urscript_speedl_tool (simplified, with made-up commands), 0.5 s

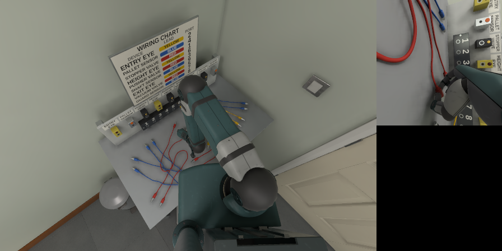R -13 936 453, 22 78 58, -91 -5 42, 2, tips 18 34 105, 19 59 108, 7 44 64. Camera 941, 0 88 47, 100 0 0

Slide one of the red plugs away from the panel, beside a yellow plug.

speedl(in_tool([0.005, -0.005, 0.003, -0.01, -0.02, 0.00]), a=5)
rq_move(255)
set_thumb([0.000, -0.004, 0.001])
set_index([0.000, 0.002, 0.002])
set_middle([0.000, 0.002, -0.003])
